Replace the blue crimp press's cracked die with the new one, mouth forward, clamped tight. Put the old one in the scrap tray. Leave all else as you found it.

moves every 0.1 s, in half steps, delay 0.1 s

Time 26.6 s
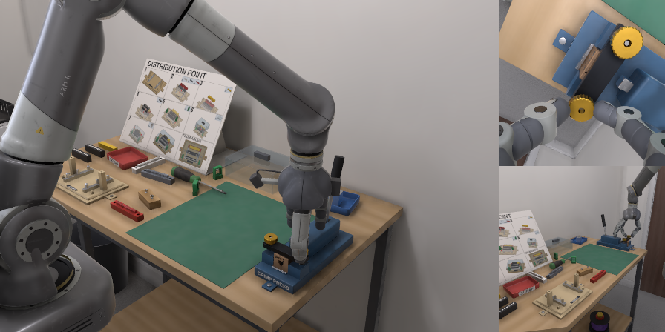C525 R525636454500600500520500598022t500476675i530594676m500521678r470595676e443514441

R500500500500400500500
R500498500500400500500
R500500500500400500500
R500500500500410500500t500505499m500492498
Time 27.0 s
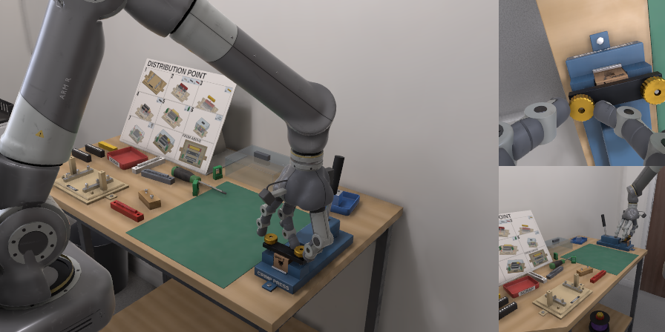C525 R525636454500600500437500578022t500476675i530594676m500521678r470595676e444513437

R500498500500446500500t500501500m500498500
R500500500500492500500t500499500m500501500
R500500500500546500500t500498500m500502500
R500500500500586500500t500496500m500503500e494502521
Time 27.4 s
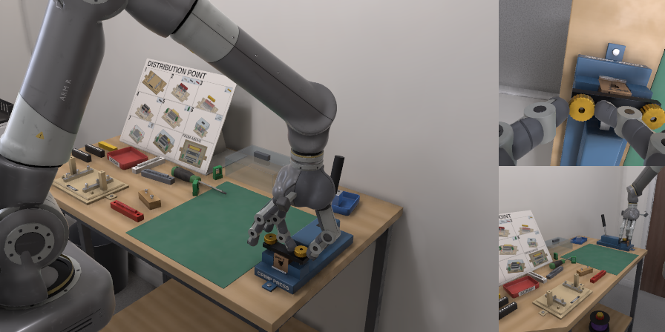C525 R525636454500600500419500559024t500475676i530594676m500523678r470595676e445513435

R498500501500600500500m500503500
R498500501500600500500i500502499m500503500r500502499
R500500497500600500500i500511495r500511494
R500500500500602500500t500499500i500519490r500516491
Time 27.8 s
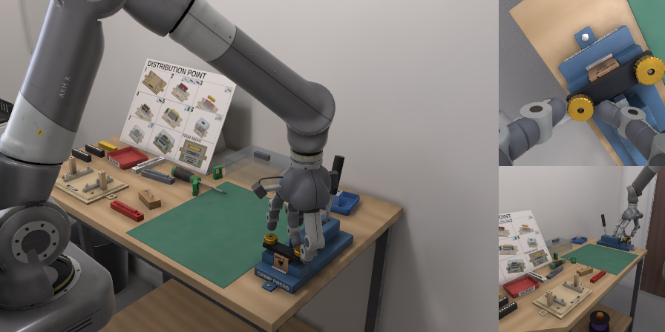C525 R525636454500600500482500598031t500472676i530595676m500526678r470596676e443514439

R500500500498602501500t500499500i500517490r500517490
R500500500500604500500i500516489m500501500r500515490
R500500500500604500500i500513491r500512492
R497500500500604500500r500510493e493508532
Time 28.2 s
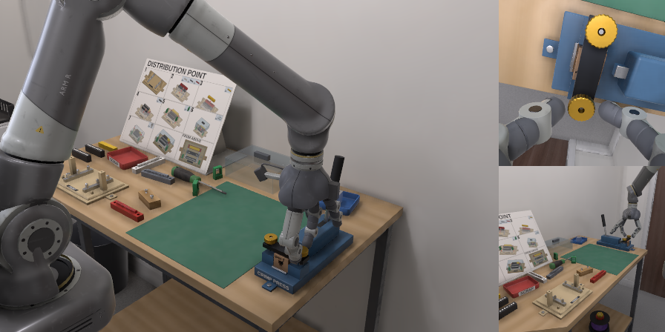C525 R525636454500600500559500581033t500471676i530615664m500527678r470615664e442514443

R500500500500604500500i500506495r500507494
R501500502500606500500
R500500500500606500500i500502498r500502498
R498500501500606500500r500505496
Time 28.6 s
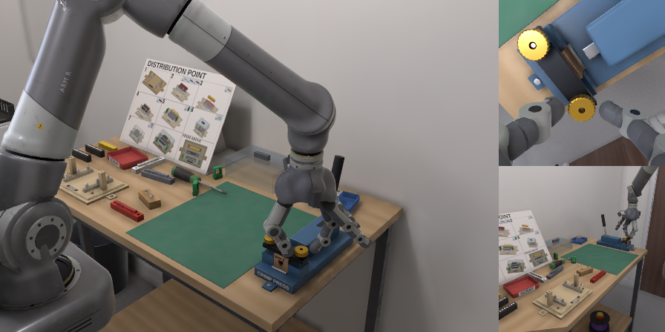C525 R525636454500600500597500522034t500471676i530623658m500528678r470621660e441516450

R498500501500608500500r500505496e491516543
R500500500500610500500
R500500500500610500500
R500500500500610500500
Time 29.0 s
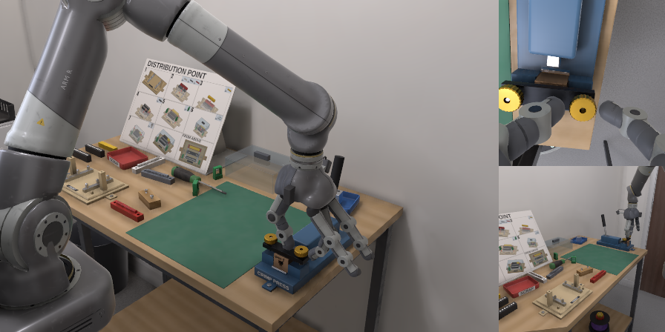C525 R525636454500600500575500433034t500471676i530625657m500528678r470624658e439520459

R500502500500610500500e493534560
R500502500500610500500
R500500500500610500500
R500500500500610500500
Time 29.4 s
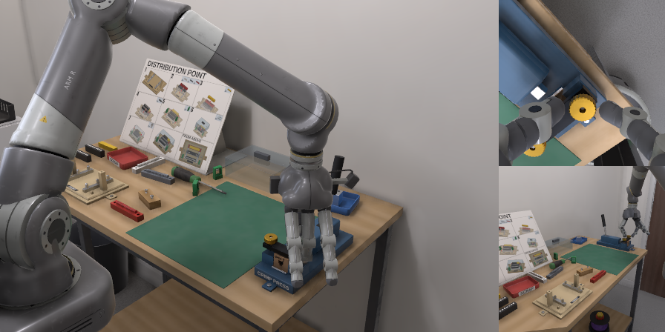C525 R525636454500600500498500400034t500471676i530625657m500528678r470623658e437527472

R500502500500610500500
R500502500500608500500e502566566
R500500497500608500500
R500500500500610500500
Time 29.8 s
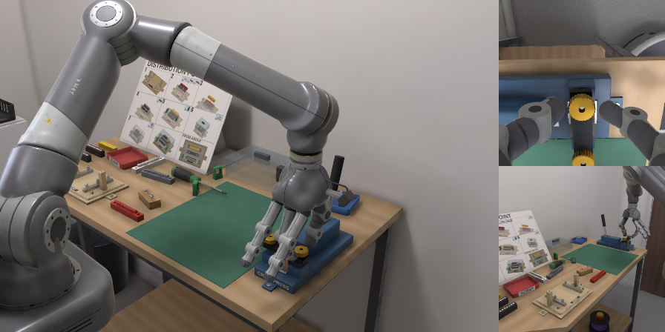C525 R525636454501600500423500436034t500471676i530625657m500528678r470623658e436539486

R500500500501610502500
R502502499501610502500
R502502499500610500500
R499500498498610501500
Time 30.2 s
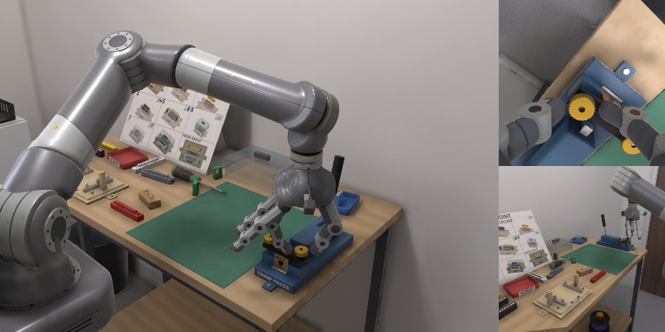C525 R525636454500600500400500507034t500471676i530625657m500528678r470623658e437556498

R499500498501594502500t500505500m500494500
R502502499501552502500
R500502500500516500500t500501500m500498500
Rt500504499i500498502m500494498r500500499
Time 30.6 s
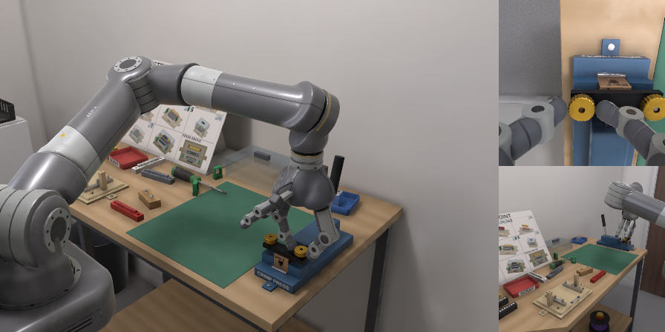C525 R525636454500600500426500567026t500474676i530625657m500523678r470623658e440569503

Rt500507498i500493506m500490497r500496503
Rt500509497m500488496r500492506
Ri500492506r500492506
R499498498500486500500i500492506r500495504
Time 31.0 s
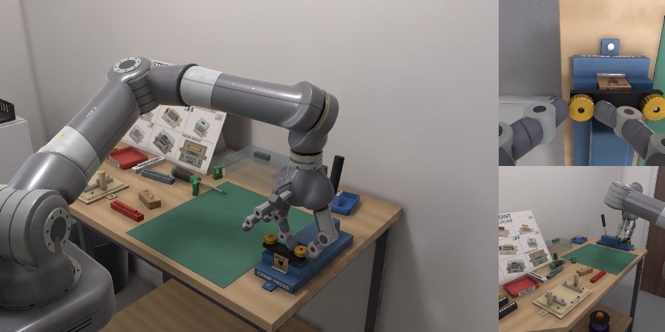C525 R525636454500600500426500567023t500475676i530619662m500521678r470614666e439570503

R499498498500442500500i500492506r500498501
R499498498500404500500i500492505m500489496
R500498500500390500500i500492505r500499500
R500498500500390500500i500492505r500495503
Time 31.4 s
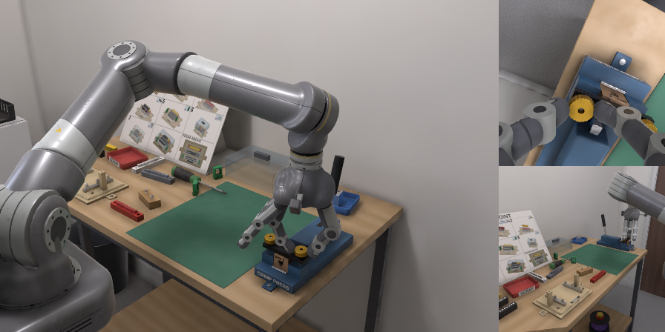C525 R525636454500600500402500522022t500476675i530609669m500521677r470609669e438561500

R500498500500390500500i500492505r500493504
R500498500500390500500i500492505r500493504
R500498500500390500500
R500498500500390500500i500496502r500496502
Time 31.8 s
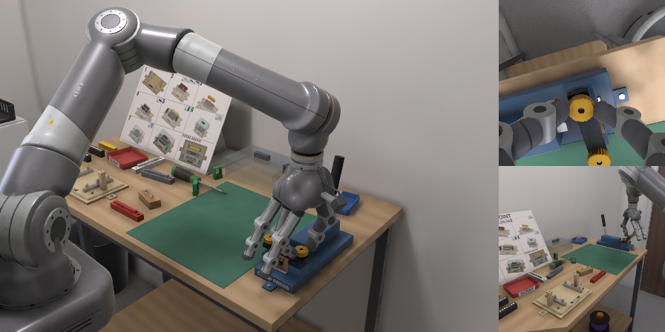C525 R525636454499600500420500440022t500476675i530600674m500521677r470602673e437544490

R500498500499390498500
R498498501500390497500
R498498501500390500500i500499500r500497501
R500500500500390500500
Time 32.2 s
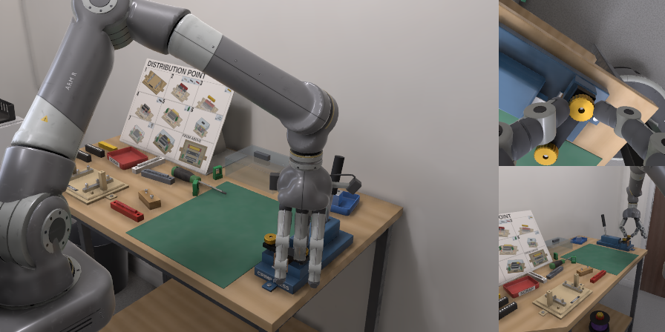C525 R525636454500600500494500400022t500476675i530597676m500521677r470599675e436530476

R500500500500390500500t500507498i500498500r500497501
R498498501500390500500i500498501r500497501
R500498503500390500500e508476450
R500498500500390500500
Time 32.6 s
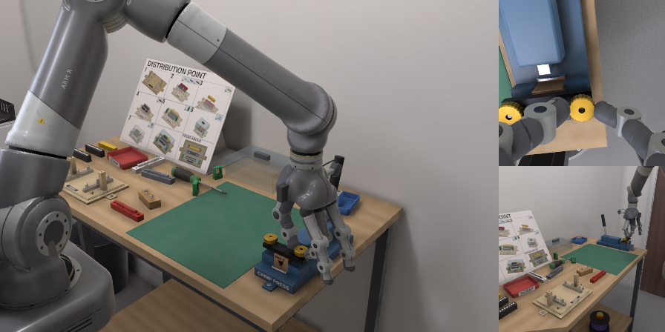C525 R525636454500600500564500423022t500476675i530595676m500521677r470596676e438521462

R500500500500390500500
R498500501501392502500
R498498501500394500500
R498498501500394500500
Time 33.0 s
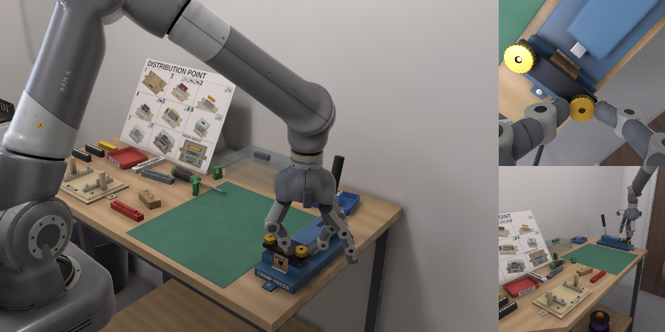C525 R525636454500600500600500508022t500476675i530595677m500521677r470595676e440517451

R498500501500394500500
R500500500500396500500e506496479
R498498501500396500500
R498500501498394501500
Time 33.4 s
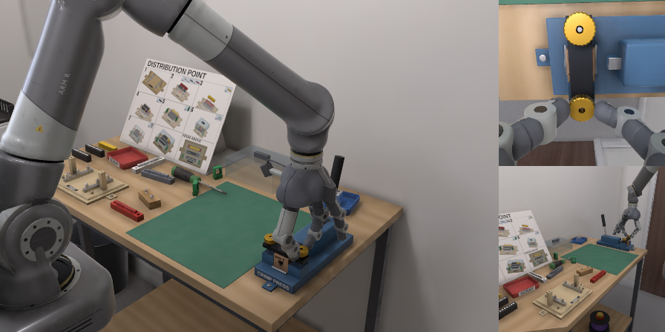C525 R525636454500600500562500578022t500476675i530595677m500521677r470595676e442515445

R500500500500396500500
R500500500500400500500
R500498500500400500500
R500500500500400500500
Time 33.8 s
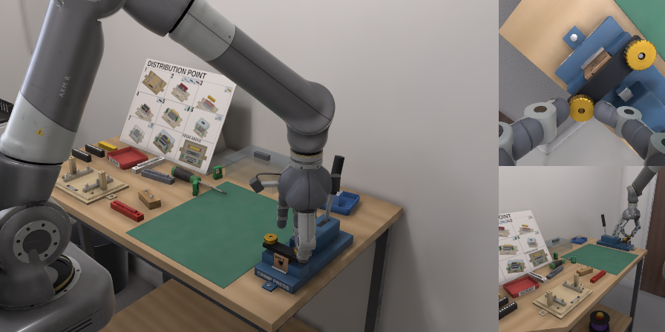C525 R525636454500600500487500599022t500476675i530595677m500521677r470595676e443514440

R500500500500400500500
R500500500500400500500
R500500500500416500500t500504499m500493498
R500498500500454500500t500501500m500499500
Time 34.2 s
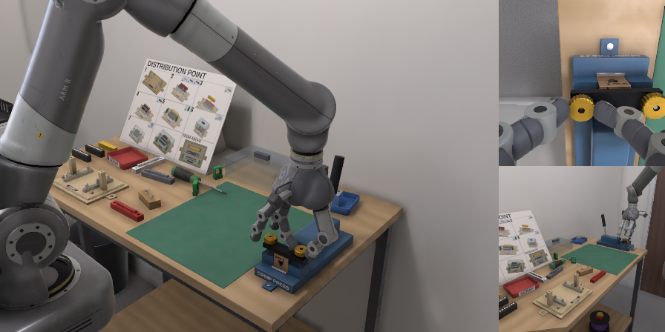C525 R525636454500600500422500563022t500476675i530595677m500521677r470595676e444513435

R500500500500504500500t500499500m500501500
R500500500500556500500t500497500m500503500e495502517
R500500500500590500500t500496500m500503500
R498500501500600500500
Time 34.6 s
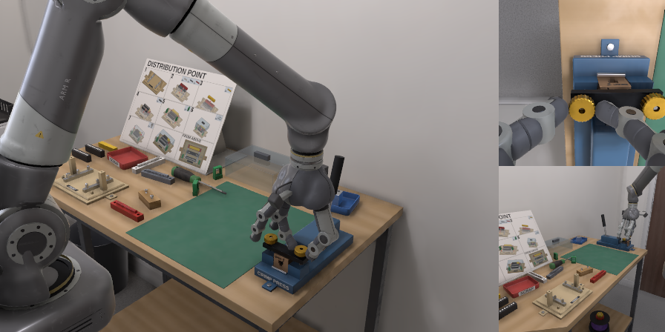C525 R525636454500600500434500575027t500474676i530595677m500524678r470595676e444513436

R499500498500602500500
R500500500500602500500i500514493m500502500r500514493
R500502500500602500500t500499500i500519490r500517491
R500502500500602500500m500502500r500517490
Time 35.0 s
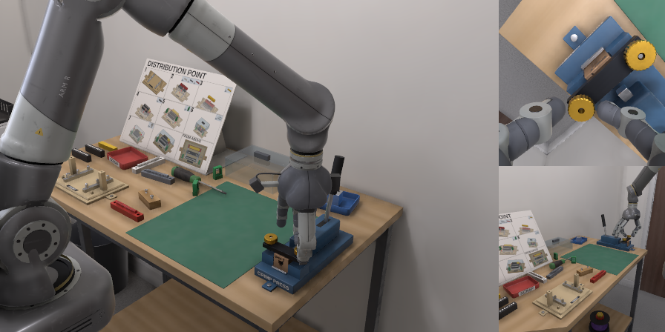C525 R525636454500600500496500600031t500471676i530597676m500525678r470597675e443514440

R500500500500604500500i500512491r500516489
R500498500500606500500i500508493r500514489e493506529
R500500500500606500500i500509493r500511492
R498502501500604500500i500509493r500506495
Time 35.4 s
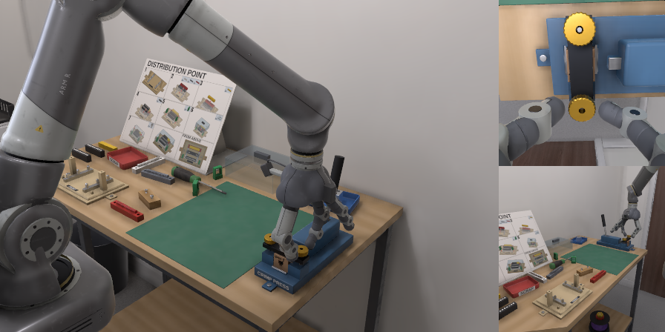C525 R525636454500600500577500564033t500471676i530617663m500527678r470620661e442515445

R500500500500604500500i500506495
R500500500500606500500r500501499
R500500500500608500500i500501499e492514540
R500500500500610500500i500503497
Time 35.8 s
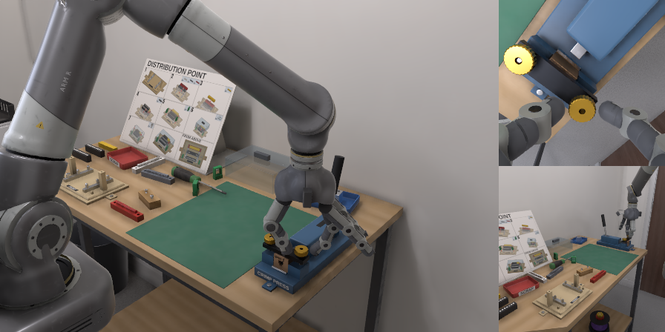C525 R525636454500600500600500497033t500471676i530622659m500527678r470624657e440517451

R500500500500610500500i500504496
R500502500500610500500
R500502500500610500500e491530559
R500500500500610500500i500503497
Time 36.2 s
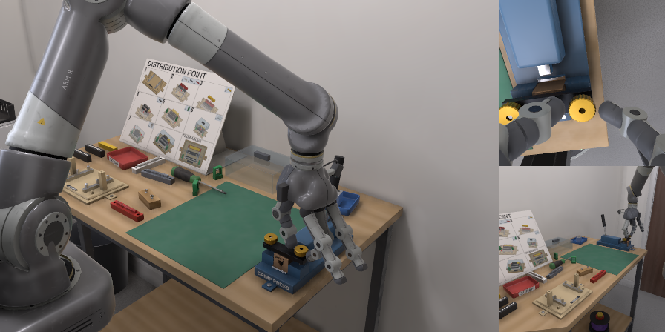C525 R525636454500600500563500422033t500471676i530622659m500527678r470625657e438521461

R498500501500610500500
R500502500500610500500i500503497
R500502500500610500500
R500500500500588500500t500505500m500495500
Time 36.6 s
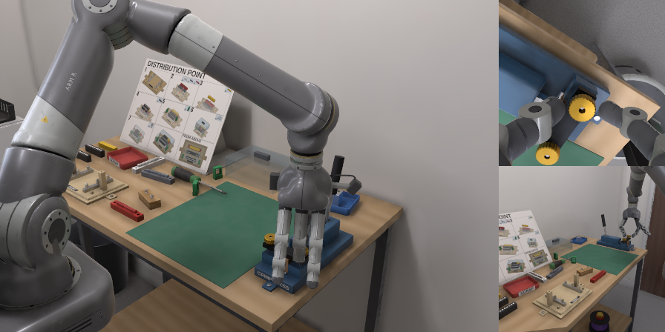C525 R525636454500600500471500404033t500471676i530621660m500527678r470625657e436530475

R500500500500544500500
Rt500505500
R502500499500500500500t500501500
Rt500503499i500502498m500495498r500497502
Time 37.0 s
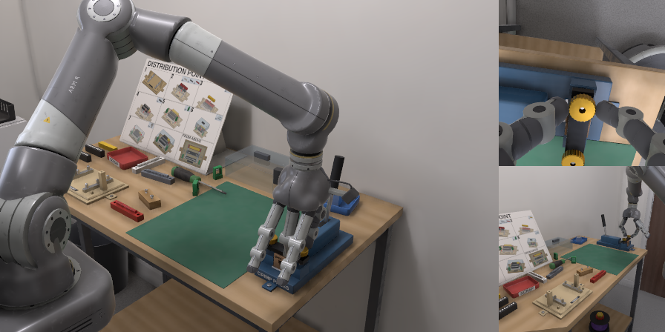C525 R525636454500600500443500418025t500475676i530621661m500524678r470625657e436536482

Rt500506498i500498501m500490497r500493506
Rt500507497i500494505m500489496r500493506
R500500500500480500500t500509497i500493505m500485495r500492506
R500500500500440500500t500509497i500495504m500484495r500492506
R499498498500410500500t500510497i500496503m500483494r500492506
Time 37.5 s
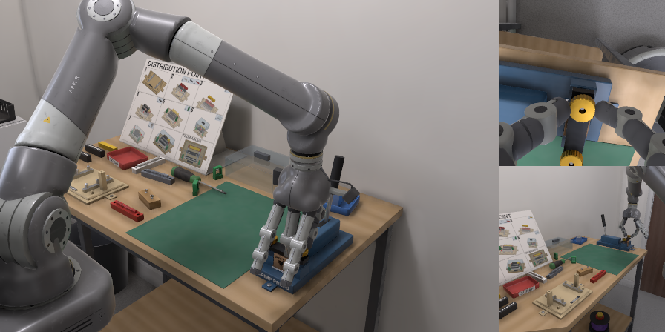C525 R525637454500600500449500414022t500477675i530614666m500522677r470617663e436535481

R500498500500400500500i500494504r500492505
R500500500500400500500i500497502r500492505e505464449
R500498500500400500500i500498501r500492505
R500498500500400500500i500498501r500492505
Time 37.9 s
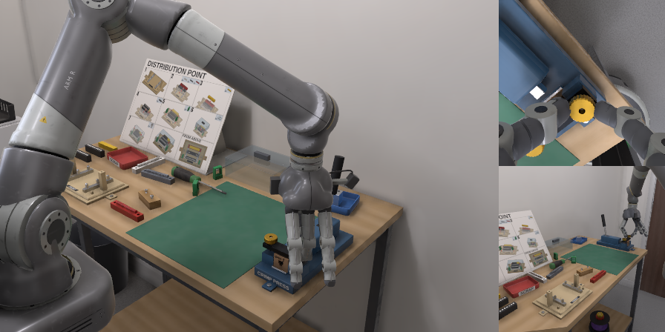C525 R525637454500600500520500402021t500477675i530608670m500521677r470607670e437525469

R500498500500400500500r500492504
R500498500500400500500i500496502r500494503
R500500500500400500500i500496502r500496502
R500500500500400500500i500496502r500496502
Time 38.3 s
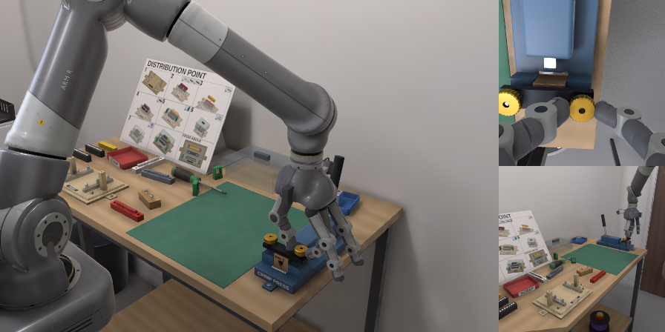C525 R525636454500600500583500445021t500477675i530606671m500521677r470598675e439519458

R498500501500400500500i500496502
R500498500500420500500i500496502
R500498500500462500500
R498500501500492500500i500496502
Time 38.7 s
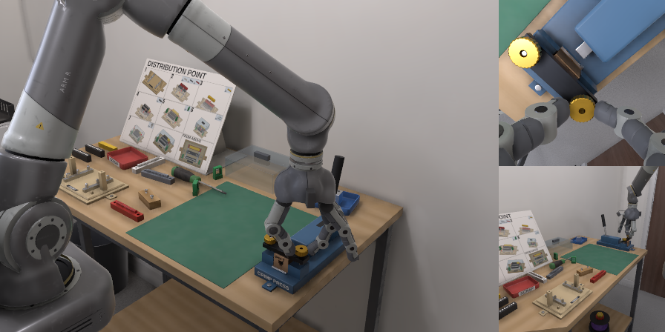C525 R525636454500600500600500508021t500477675i530601674m500521677r470595676e441516449

hold
R500500500
R500498500
R500496500
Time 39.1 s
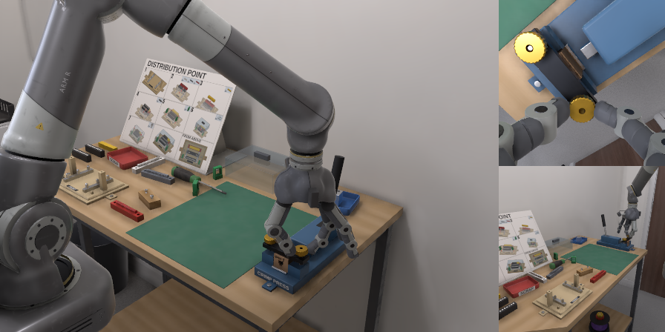C525 R525636454500600500598500517021t500477675i530597675m500521677r470595676e441516449

R500490500
R498484501
R497478503500490500500
R494472505500472500500
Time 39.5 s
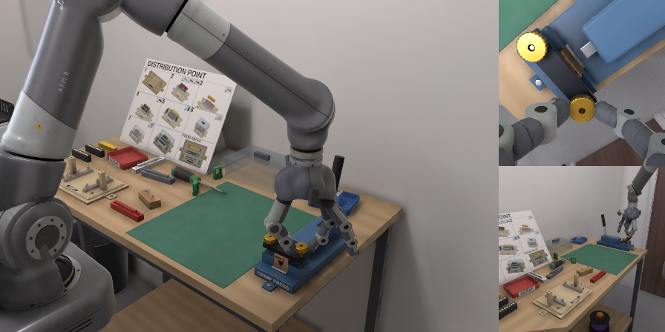C525 R525634454500600500599500517021t500477675i530597676m500521677r470595676e440515448

R480472516500464500500
R458484537501470502500
R439494555501476502500
R424500568500476500500
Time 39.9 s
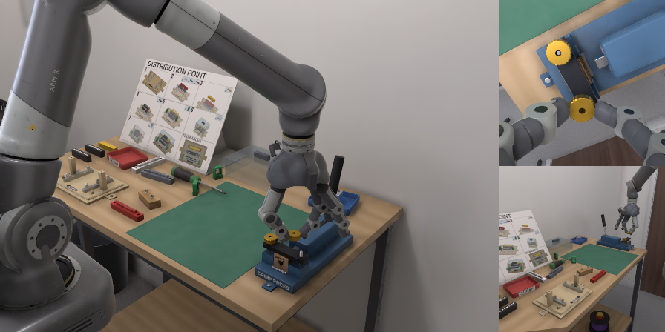C525 R520629458500600500592500538021t500477675i530597676m500521677r470595676e435512443

R415500572500474500500
R415500572498474501500
R422508566498476501500
R436526555501476502500
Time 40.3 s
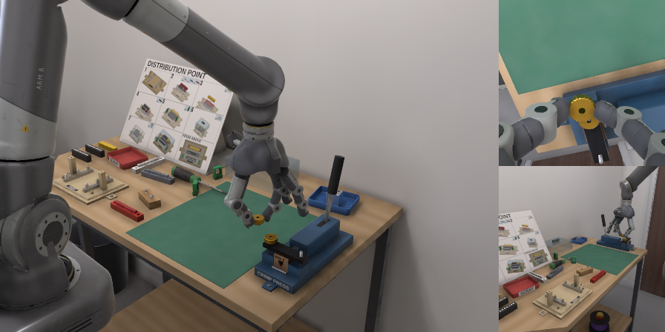C525 R504629471500600500584500554021t500477675i530597676m500521677r470595676e425509437

R456550538501474502500e496506529
R478578521501474502500
R491586508501476502500
R500570500500484500500
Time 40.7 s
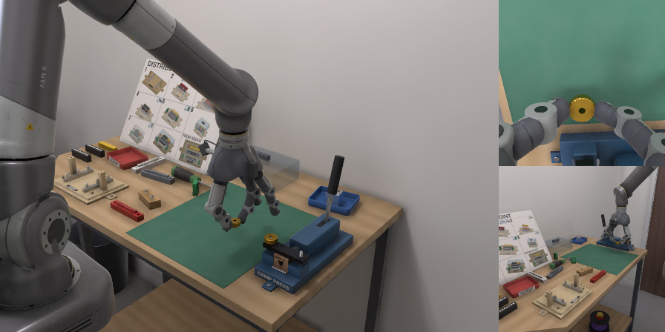C525 R491640482500600500570500571021t500477675i530597676m500521677r470595676e425510443

R500546497502492499500
R502528499
R502516499t500506498i500499500m500491497
R500506500500500500500t500501500i500499500m500499500
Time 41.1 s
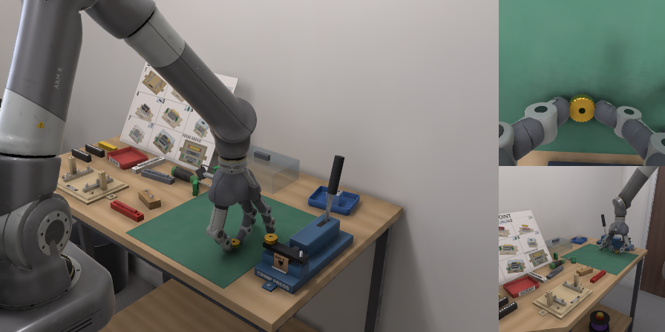C525 R491652482500600500564500577021t500477675i530597676m500521677r470595676e429513450

Rt500499500i500501500m500501500
Rt500497500i500501500m500502500
Rt500496500m500503500
Rt500496500m500504500
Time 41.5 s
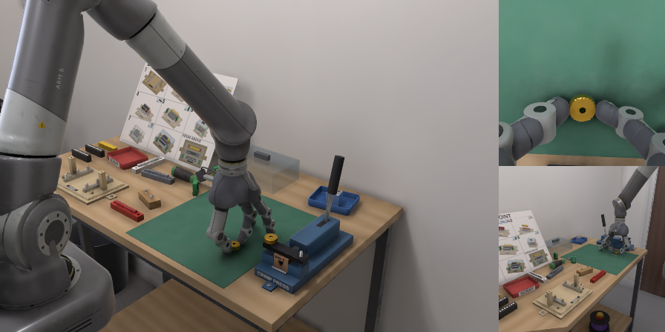C525 R491653482500600500564500577024t500476676i530597676m500523678r470595676e429513451

Rt500496500i500503498r500504498
Ri500514491r500516491
R500486500500504500500t500498500i500521487m500502500r500517491
R500454500500514500500i500521486r500516490
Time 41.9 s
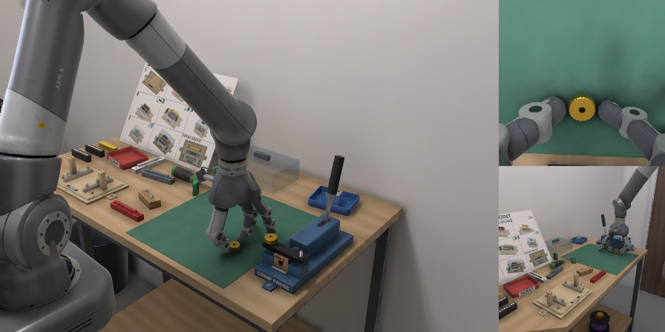C525 R491653482500600500564500577033t500471676i530601674m500527678r470599674e429513451

R500428497500528500500t500499500i500514489r500515489
R502416496500544500500i500507494r500512490
R506424495500562500500r500510492
R512448490498580501500
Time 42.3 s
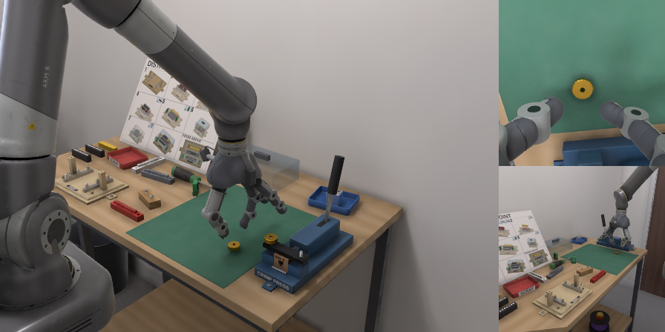C525 R491639482501600500579499561035t500470676i530619662m500528678r470619662e424509442

R518472488498594501500i500505496
R520488486500598500500
R519494485500598500500
R517498483500600500500i500501499e498504523
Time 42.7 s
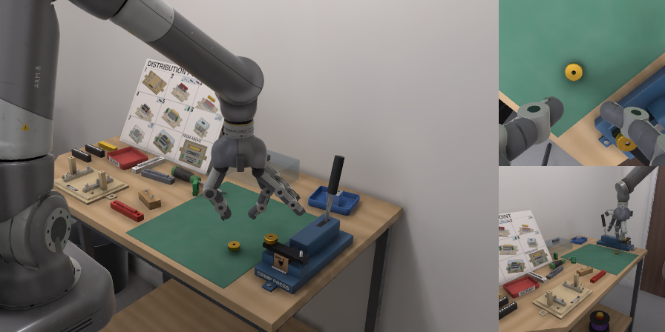C525 R494631480500600500600500507035t500470676i530623658m500528678r470624657e422508439

R519502485500600500500e496506527
R519502485500598500500
R519502482500598500500
R519502482500598500500
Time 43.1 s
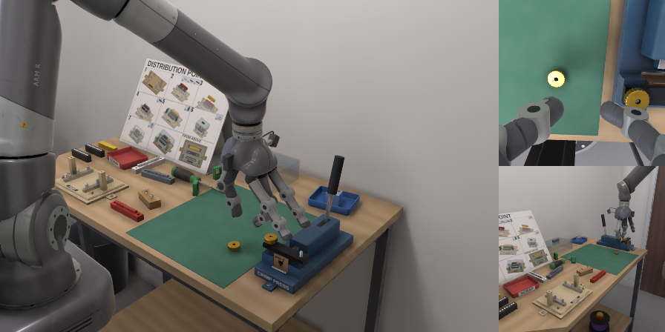C525 R499631476500600500569500428036t500470676i530625657m500528678r470624657e421510444

R519502485500598500500
R519502485500600500500
R520502484499600498500e492520550
R520502484499598498500e493524558
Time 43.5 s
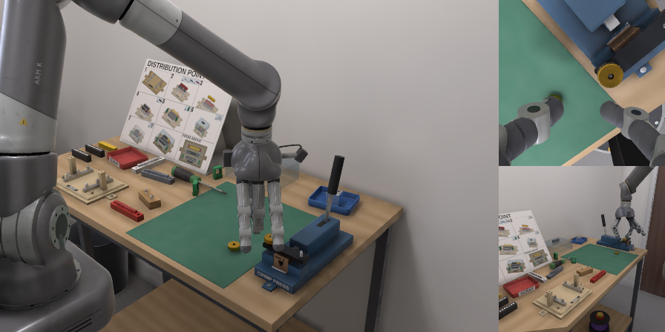C525 R503631472499600500499500400036t500470676i530625657m500528678r470624657e421512451

R519502485500598500500e495528561
R519502482500598500500e497532562
R519508485500594500500e501536564
R517516486500588500500e506542565
